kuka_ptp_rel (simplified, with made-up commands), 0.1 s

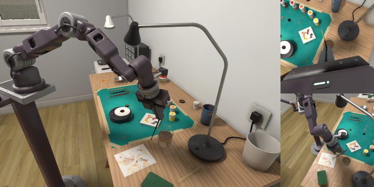R joints -10 63 -15 65 -134 -54 71, 678 169 166, 12 40 -91, 99 -11 8, 4. Camera 872 -339 554, -43 77 -47, 87 49 0

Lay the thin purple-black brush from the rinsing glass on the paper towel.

PTP_REL {A1 -1.65, A2 0.84, A3 -2.42, A4 -0.40, A5 -2.07, A6 -0.12, A7 1.02}
GRIP(0.0)
